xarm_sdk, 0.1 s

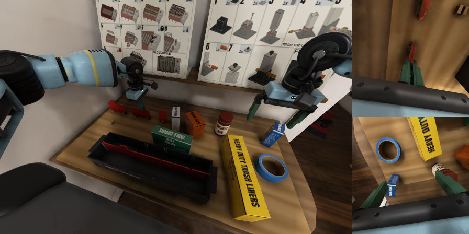R 550 -190 199, 0 0 -100, 0 100 0, 110. L 597 335 85, 1 0 -100, -100 -1 -1, 3. Base. Camera 198 25 478, 68 22 -70, 30 -95 0
right.set_servo_cartesian([550.2, -190.1, 198.8, 179.8, 0.1, -180.0])
right.set_gripper_position(850)
left.set_servo_cartesian([597.0, 334.6, 85.0, -179.7, 0.2, -89.7])
left.set_gripper_position(23)
base.move(0.0, 0.0, 0.0)

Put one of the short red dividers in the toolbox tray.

right.set_servo_cartesian([550.1, -190.3, 198.6, 179.8, 0.1, -180.0])
left.set_servo_cartesian([597.0, 334.6, 96.0, -179.6, 0.1, -89.7])
left.set_gripper_position(0)
